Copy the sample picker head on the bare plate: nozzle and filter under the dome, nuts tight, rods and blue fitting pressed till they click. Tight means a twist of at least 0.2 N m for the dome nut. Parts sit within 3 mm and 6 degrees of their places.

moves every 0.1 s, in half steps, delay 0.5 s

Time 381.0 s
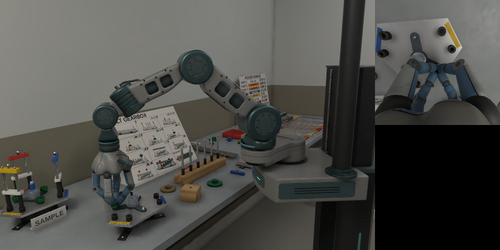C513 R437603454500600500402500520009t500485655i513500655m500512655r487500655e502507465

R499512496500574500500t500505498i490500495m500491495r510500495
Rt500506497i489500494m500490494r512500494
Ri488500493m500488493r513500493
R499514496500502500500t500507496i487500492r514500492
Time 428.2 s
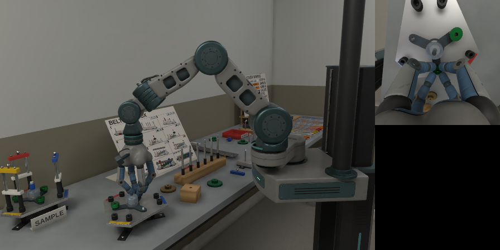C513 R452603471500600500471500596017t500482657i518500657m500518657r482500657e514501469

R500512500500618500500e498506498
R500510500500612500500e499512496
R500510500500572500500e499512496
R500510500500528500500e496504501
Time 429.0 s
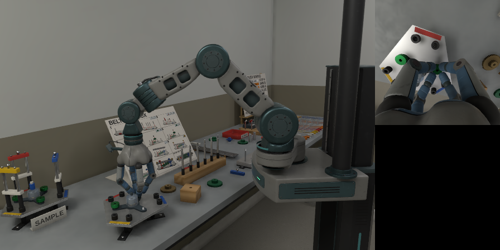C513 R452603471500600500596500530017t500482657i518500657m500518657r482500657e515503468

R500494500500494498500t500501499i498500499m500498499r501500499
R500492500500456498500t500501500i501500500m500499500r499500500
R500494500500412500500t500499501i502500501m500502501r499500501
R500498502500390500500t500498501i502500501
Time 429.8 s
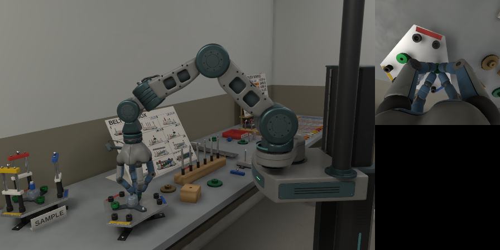C513 R452602471500600500582500557015t500483657i517500657m500517657r483500656e515502468

R500500502498386500500
R500500500500386498500
R498500500500386500500
R500502500500384500500
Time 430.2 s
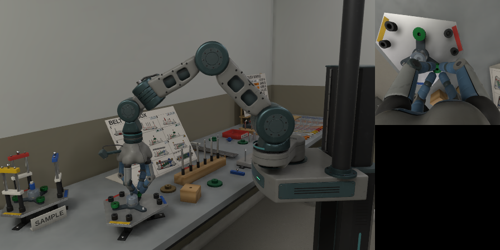C513 R452602471500600501512499599017t500482657i518500657m500518657r482500657e514500469

R502500500500384500500
R500500500500384498500
R498500500500386498500e498500502
R500500500500386500500
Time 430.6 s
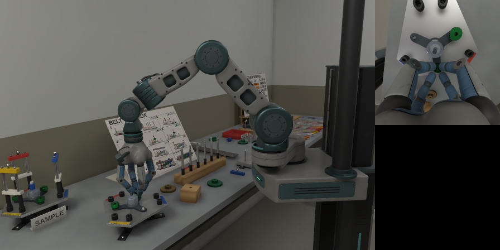C513 R452602471500600500434500575018t500482657i518500657m500518657r482500657e514500469

R502500500500386500500
R500500502500384500500
R498500502500384500500
R500500498500386500500
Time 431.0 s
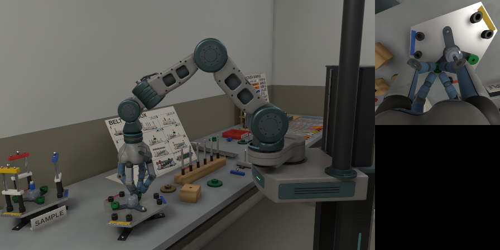C513 R452602471500600500400500500018t500482657i518500657m500518657r482500657e513499470

R502500498500386500500e498498500
R500500500500384500500
R500500500500384500500
R500500502500386500500
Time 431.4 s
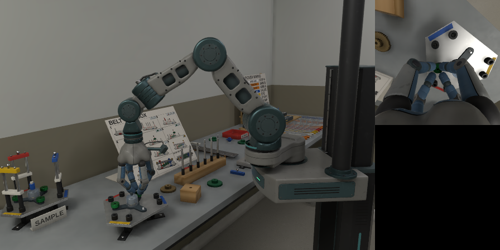C513 R452602471500600500434500425018t500482657i518500657m500518657r482500657e513498471

R500500502500386500500
R500498500500384500500
R500502500500392500500
R500512500500432500500
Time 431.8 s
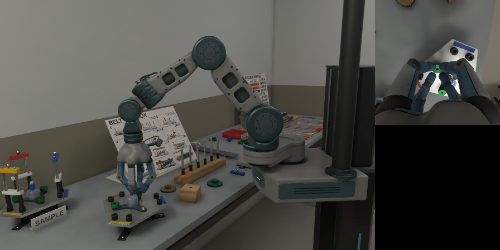C513 R452602471500600500513500401018t500482657i518500657m500518657r482500657e512497472

R502518500
R500514500
Ri500500501m500501501
Rr499500501
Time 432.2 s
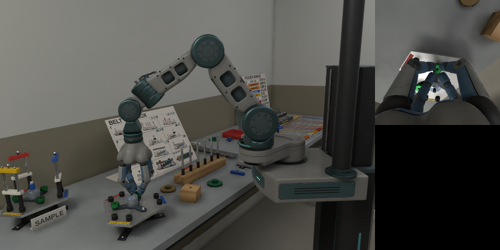C513 R452602471500600500582500442018t500482657i518500657m500518657r482500657e511495474

hold
Rt500505498i493500497m500494498r506500498
Ri491500496m500493497r507500497
R500510500500508500500
R500512500500548500500m500493497e500510490
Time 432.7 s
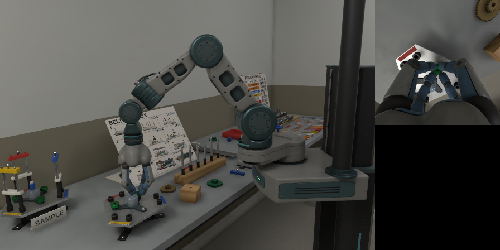C513 R452603471500600500587500452018t500481657i519500658m500519657r482500657e510496475

R500512500500592498500
R500510500500614498500
R500512500500618498500
R500512500502618500500
R500512500502618500500
R500512500500618498500
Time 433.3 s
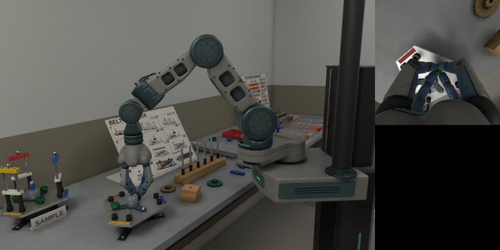C513 R452603471499600500575500433016t500482657i518500657m500518657r483500656e511497473

R500512500500620498500
R500512500500620498500e502512490
R500512500500618500500
R500512500500618500500
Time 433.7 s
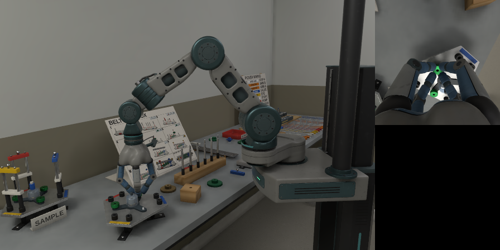C513 R452603471499600500500500400016t500482657i518500657m500518657r483500656e512497472

R500512502500620498500
R500512502500620498500
R500512502500618500500
R500512500500618500500
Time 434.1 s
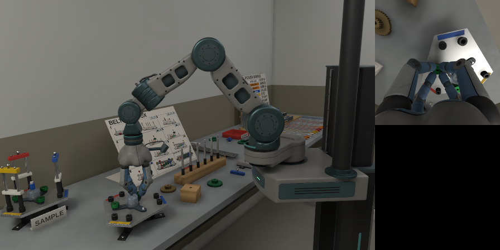C513 R452603471500600500425500434016t500482657i518500657m500517656r483500656e512499470

R500514500500620498500
R500514500500620498500t500503499m500497499r503500499e501514494
R500514502500620500500t500503499i495500498m500496498r504500498e503514493
R502516502500620500500i494500497m500494497r506500497e501512496
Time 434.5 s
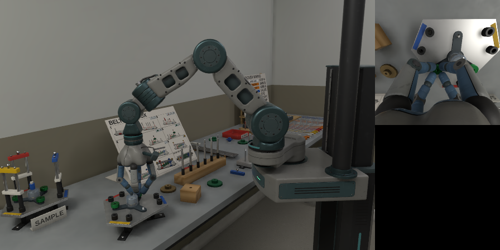C513 R452603471500600500401500513015t500483657i517500657m500516656r484500656e513499470

R500516502500612498500t500503499i493500497m500493497r507500497
R500514502500572498500t500504498i492500496m500492496r508500496
Ri491500495m500491495r509500495
R502516500502508500500t500506497i490500494m500490494r510500494
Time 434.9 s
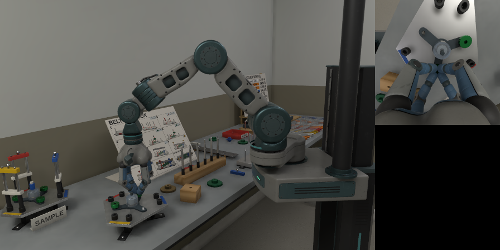C513 R452603471500600500445500583008t500487655i513500655m500513655r486500655e514501469

Ri488500494m500489494r511500494
Rt500507496i487500493m500488493r513500493
R500514500500508498500t500508496i486500492m500486492
R500514500500546498500i485500492m500485492r515500492
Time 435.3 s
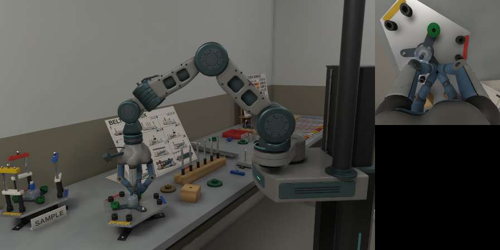C513 R452603471500600499504501600008t500487655i513500655m500513655r486500655e514501469

R500514500500586498500t500509495i484500491m500484491r516500491
R502514500500608500500t500510495i483500490m500483490r517500490
R502514500500606500500
R502514500500568498500t500511494i481500489m500481489r519500489
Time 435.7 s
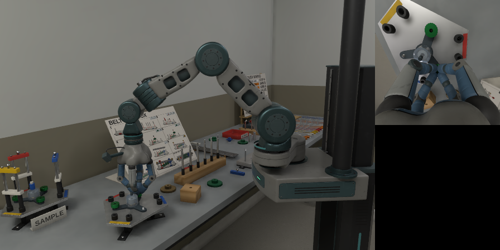C513 R452603471499600500505500600008t500487655i513500655m500513655r486500655e514501468

R500514500500528498500t500512494i480500488m500480488r520500488
Rt500513493i479500487m500479487r521500487
R502514498t500514492i478500486m500478486r522500486
R502514500502508500500i477500485m500477485r523500485
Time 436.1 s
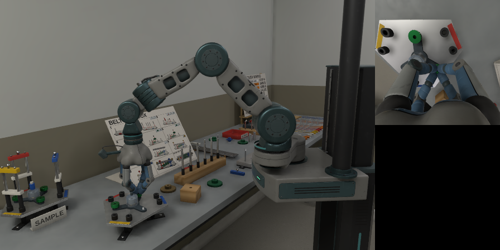C513 R452603471499600500560501580008t500487655i513500655m500513655r486500655e515502468

R502514500502528498500t500515491i476500484m500476484r524500484
R500514500500550498500i475500483m500475483r525500483
R500514500500562498500t500516490i474500482m500474482r526500482
R502514500500560500500
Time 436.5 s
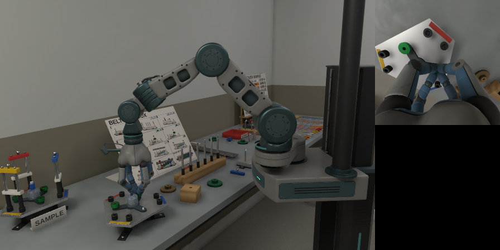C513 R452603471500600500574500567007t500487655i513500655m500513655r486500655e514502468

R502514500500540500500t500518489i472500480m500472480r528500480e500510498
Re500510498
R500514500500508498500t500519488i470500479m500470479r530500479
Ri469500478m500469478r531500478
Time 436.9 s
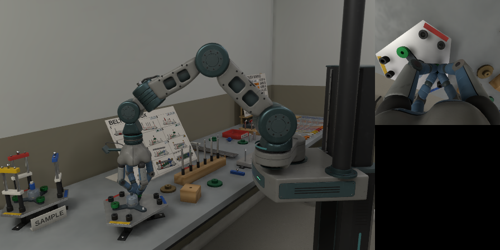C513 R452603471500600500587500549007t500487655i513500655m500513655r486500655e514502468

Rt500520487i469500477m500468477r532500477
hold
R502504500t500513492i478500485m500477485r523500485
R502492502t500499499i497500497m500496497r504500497
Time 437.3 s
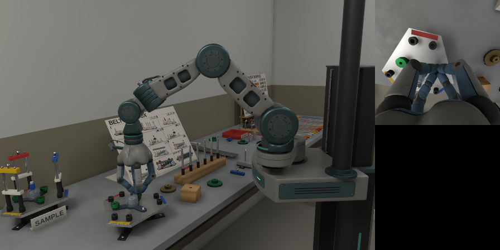C513 R452603471500600500596500530008t500487655i513500655m500513655r486500655e515503468

R509468507t500489502i511500502m500511502r490500502
R519442517t500487503i514500503m500514503r487500503
R540444534500500500500m500514504
R559462552500498500500i507500502m500507502r493500502
R575474565500496500500t500499500m500502500
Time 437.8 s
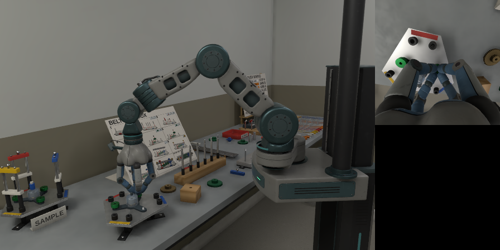C513 R452603471500600500596500529008t500487655i513500655m500513655r486500655e515503468

R582480572500494500500
R582486574500494498500
R582488574
R582490574502496498500
